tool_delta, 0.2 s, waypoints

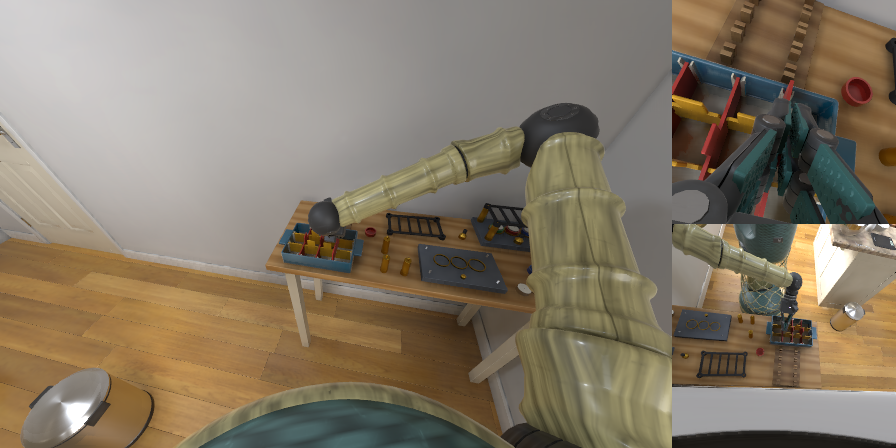R 5 533 586, 14 76 63, 98 -1 -21, 3. Camera 642, 0 65 76, 100 0 0

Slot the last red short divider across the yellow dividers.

R488500511500501500497
